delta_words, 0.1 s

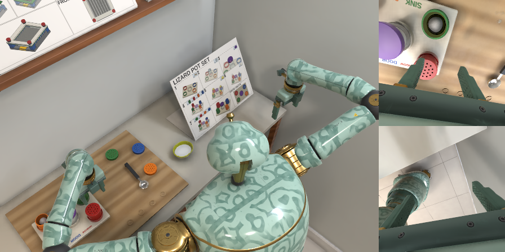R 392 1014 937, 0 100 -1, 81 0 58, 110. L -344 1098 596, 0 100 0, 70 0 71, 65. Base. Camera 1199, 0 77 64, 100 0 0

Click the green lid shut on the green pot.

R right 0 tipaway 0 L right 4 down 8 away 51 cw 1 open 3
